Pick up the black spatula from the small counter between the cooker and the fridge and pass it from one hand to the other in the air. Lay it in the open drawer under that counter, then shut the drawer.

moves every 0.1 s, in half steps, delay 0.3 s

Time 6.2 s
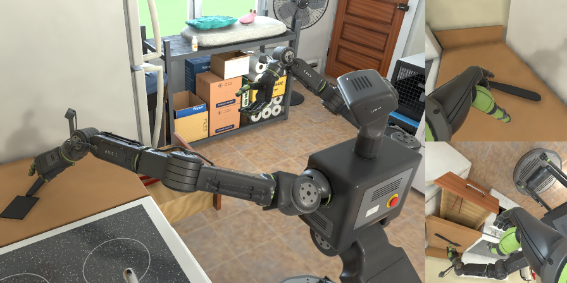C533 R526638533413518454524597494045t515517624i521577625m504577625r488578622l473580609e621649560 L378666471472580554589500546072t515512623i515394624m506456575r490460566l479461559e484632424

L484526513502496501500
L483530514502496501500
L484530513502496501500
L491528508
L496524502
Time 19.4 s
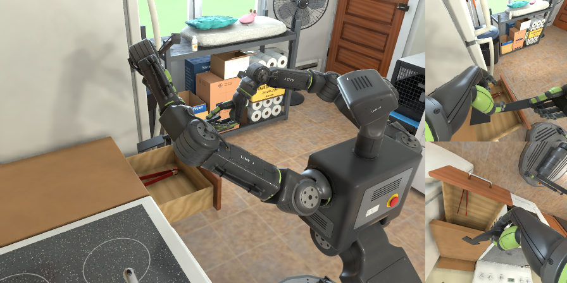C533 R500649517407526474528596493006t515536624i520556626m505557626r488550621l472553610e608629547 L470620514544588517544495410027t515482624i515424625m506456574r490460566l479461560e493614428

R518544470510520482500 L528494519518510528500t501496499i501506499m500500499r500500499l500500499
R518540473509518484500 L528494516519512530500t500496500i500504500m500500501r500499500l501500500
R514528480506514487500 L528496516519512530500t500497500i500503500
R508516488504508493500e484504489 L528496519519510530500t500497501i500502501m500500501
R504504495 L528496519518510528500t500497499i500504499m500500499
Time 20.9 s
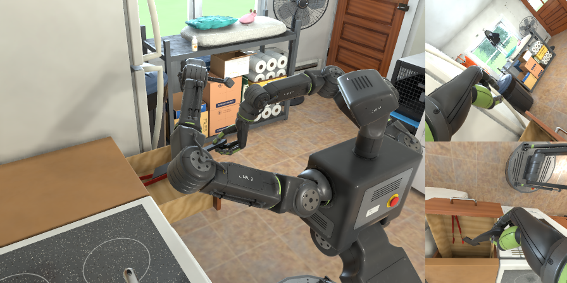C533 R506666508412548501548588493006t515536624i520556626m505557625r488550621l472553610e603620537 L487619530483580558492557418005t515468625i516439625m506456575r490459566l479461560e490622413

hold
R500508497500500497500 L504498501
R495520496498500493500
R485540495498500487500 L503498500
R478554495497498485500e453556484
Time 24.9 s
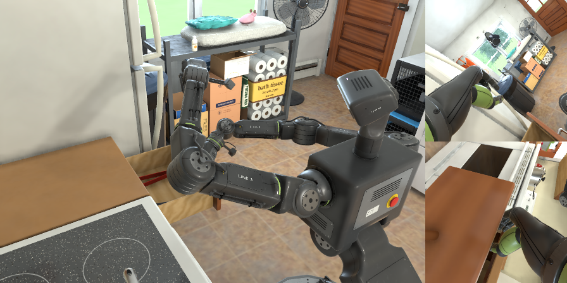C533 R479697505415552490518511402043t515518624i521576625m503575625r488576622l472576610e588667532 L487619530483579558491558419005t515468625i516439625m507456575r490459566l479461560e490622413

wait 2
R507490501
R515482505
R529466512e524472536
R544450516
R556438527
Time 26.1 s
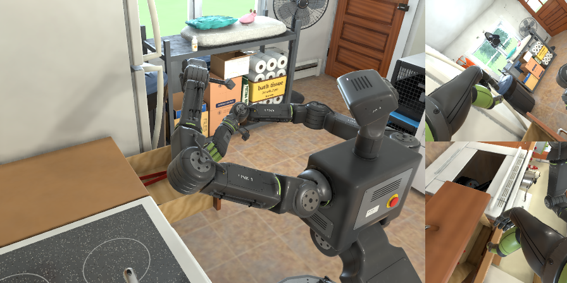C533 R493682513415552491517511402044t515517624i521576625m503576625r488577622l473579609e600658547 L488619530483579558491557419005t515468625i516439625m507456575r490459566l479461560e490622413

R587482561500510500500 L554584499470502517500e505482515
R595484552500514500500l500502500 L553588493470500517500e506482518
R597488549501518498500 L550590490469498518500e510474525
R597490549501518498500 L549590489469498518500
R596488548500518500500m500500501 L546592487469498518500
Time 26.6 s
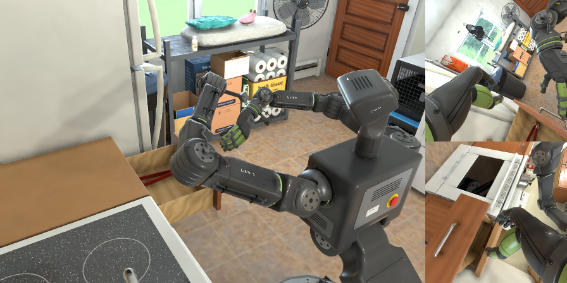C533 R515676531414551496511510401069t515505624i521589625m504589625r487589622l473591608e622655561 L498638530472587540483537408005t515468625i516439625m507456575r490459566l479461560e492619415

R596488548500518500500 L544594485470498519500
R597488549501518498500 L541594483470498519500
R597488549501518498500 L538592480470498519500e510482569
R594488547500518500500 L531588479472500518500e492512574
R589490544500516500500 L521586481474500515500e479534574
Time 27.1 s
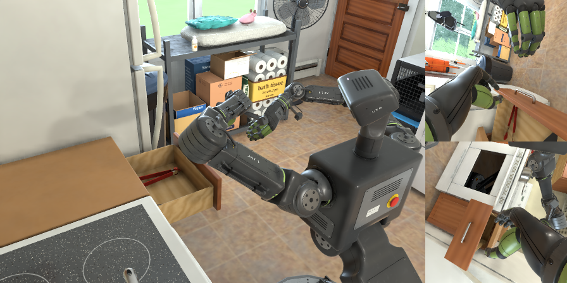C533 R542673545415551511493511401070t515504624i521589625m504589626r487590622l473592608e653652567 L510664525456589513482506402005t515468625i516439625m507456575r490459566l479461560e496610424

R566492533501512498500 L511582484482500511500e478542560
R540494518501508498500 L502580486489500507500e482538545
R518496507 L490578487495502503500e484536531
L486572488e483536520
L489554491500500500500e487528512
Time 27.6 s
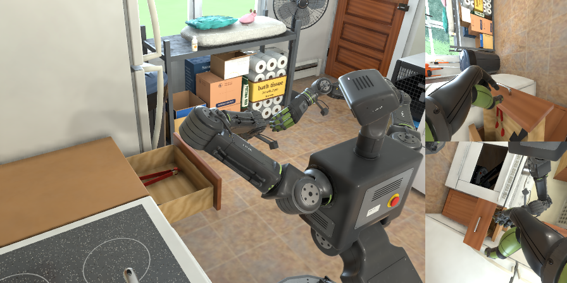C533 R565670557418551524479511403070t515504624i521589625m504589626r487590622l473592608e679652563 L515689520443582494483481403005t515468625i516439625m507456575r490459566l479461560e494613443

L494534495e492520509
L498514496
hold
hold
hold
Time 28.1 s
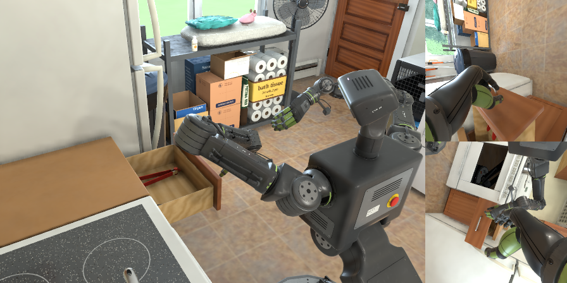C533 R566670558418552525478511403070t515504624i521589625m504589626r487590622l473592608e681652562 L512704518442581492483479404005t515468625i516439625m507456575r490459566l479461560e491621449

hold
hold
L498498499
R500500497 L498500499
hold
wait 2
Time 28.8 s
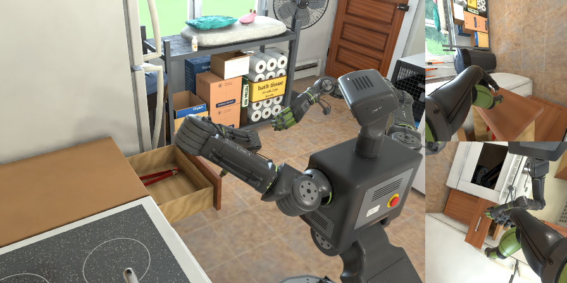C533 R566670558418552525478511403070t515504624i521589625m504589626r487590622l473592608e681652562 L512704518443581492483479404005t515468625i516439625m507456575r490459566l479461560e490622449

L495498496
L489498491
L479498485
L470500480
L463500476499500502500
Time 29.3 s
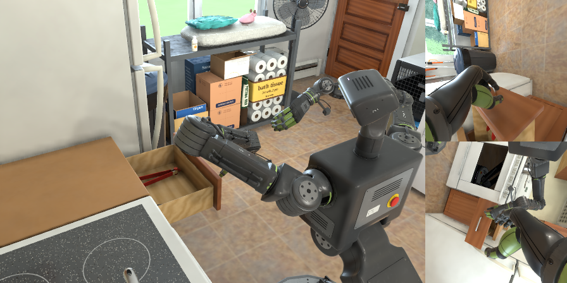C533 R566670558418552525478511403070t515504624i521589625m504589626r487590622l473592608e681652562 L511704518443581492484479404005t515468625i516439625m507456575r490459566l479461560e490622448

L457500474496502505500
L442500466492502512500t498503500
L429502457487502518500
L420502452485504521500t495505500e493514449
L417502453483504523500t495507501e493518449
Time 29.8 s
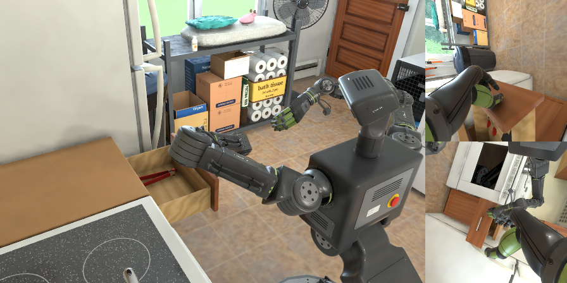C533 R566670558418552525478511403070t515504624i521589625m504589626r487590622l473592608e681652562 L502704512440580491483477404001t518464624i516439625m507456575r490459566l479461560e487624438

L417502450482504524500t494508502
L417500450481504526500t494508502
L418500451479504524500t494509502
L420502452478502523500t494509502
L420502452475500523500
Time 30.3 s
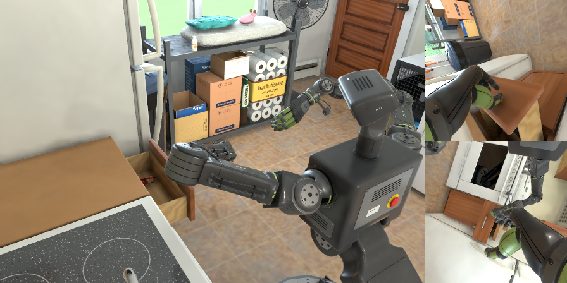C533 R566670558418552525478511403070t515504624i521589625m504589626r487590622l473592608e681652562 L480705499426565483486460410001t517464623i516439625m507456575r490459566l479461560e486627425

L420500452475500523500
L421500454475500523500t497508501
L426502455476500522500t498507501e498508493
L440500462483500514500
L454500471491500508500t499505501
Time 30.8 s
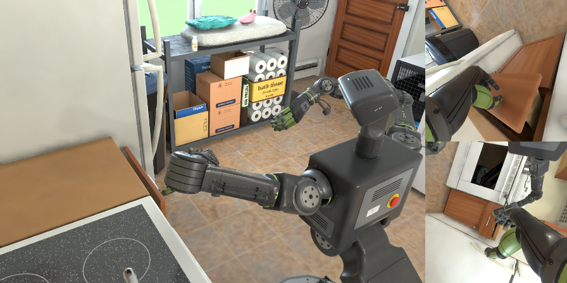C533 R566670558418552525478511403070t515504624i521589625m504589626r487590622l473592608e681652562 L457705486414542472495439421005t513467624i516439625m507456575r490459566l479461560e486629418

R501498498 L466498479496500505500t500504501
L473498482
L476498485t501503500
L479498485t501502500
L479500485
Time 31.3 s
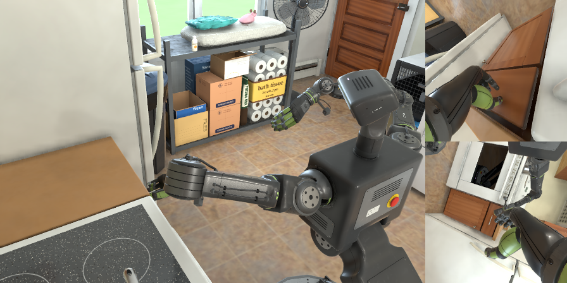C533 R565670558418552525478511403070t515504624i521589625m504589626r487590622l473592608e681652562 L443705478410530468502430429007t513470625i516439625m507456575r490459566l479461560e486631415

L479504487t500505502
L479508490
R494498498 L479508490
Lt500509502
Lt499510503
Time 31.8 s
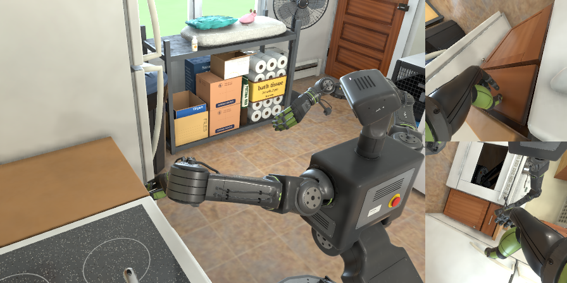C533 R566670558418551525478511403070t515504624i521589625m504589626r487590622l473592608e681652562 L441704476410529468503430429002t515464623i516439625m507456575r490459566l479461560e486632412

L481508492t499519503i499493500
L488508495t499523503i499491500
L502506501t499526502
R497498497 L527494515t500526502i500497500
L556480530t500524501
L576470541t500507500
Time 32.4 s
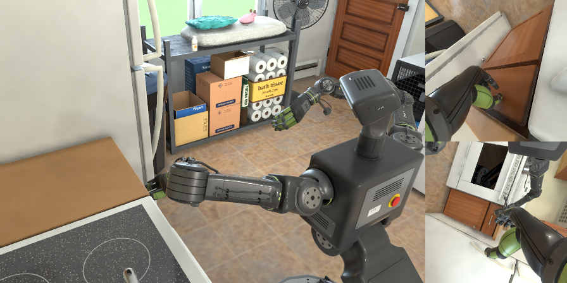C533 R566670558418551525478511403070t515504624i521589625m504589626r487590622l473592608e681652562 L441704476410529468502430429005t515465623i515434625m507456575r490459566l479461560e486632412

R504500501 L579466544t500491499
R504500501 L561474536t500486499
L539484523
L516492509t500494500
R498496496 L503496500
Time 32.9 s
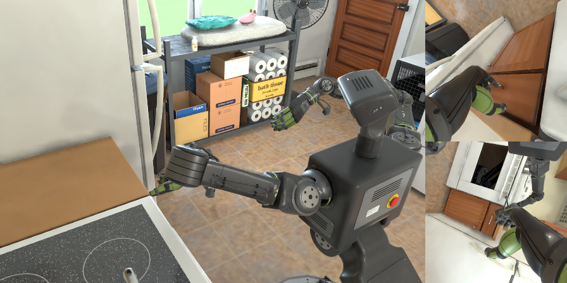C533 R565670557418552525478511403070t515504624i521589625m504589626r487590622l473592608e681652562 L455699484410530468502430429029t515487625i515431625m507456575r490459566l479461560e487625423

hold
hold
hold
hold
hold
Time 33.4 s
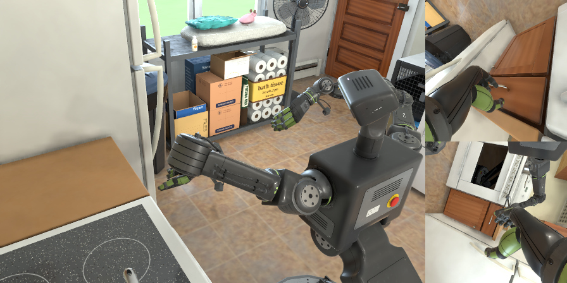C533 R565670557418552525478511403070t515504624i521589625m504589626r487590622l473592608e681652562 L460697487410530468502430429017t515476625i515431625m507456575r490459566l479461560e488622427

hold
hold
hold
hold
hold
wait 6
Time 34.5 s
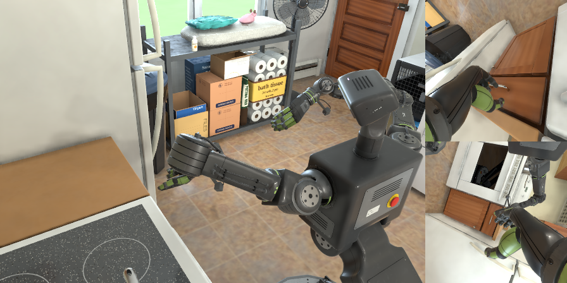C533 R565670557418552525478511403070t515504624i521589625m504589626r487590622l473592608e681652562 L460697487410530468502430429017t515476625i515431625m507456575r490459566l479461560e488622427

hold
hold
hold
hold
hold
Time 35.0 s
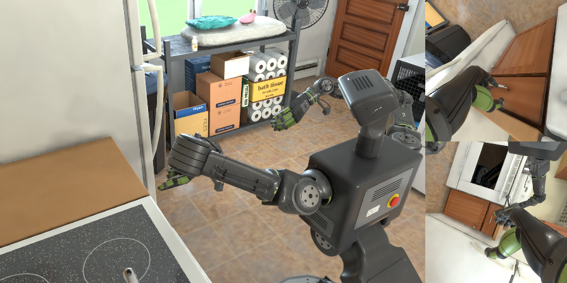C533 R565670557418552525478511403070t515504624i521589625m504589626r487590622l473592608e681652562 L460697487410530468502430429017t515476625i515431625m507456575r490459566l479461560e488622427

done
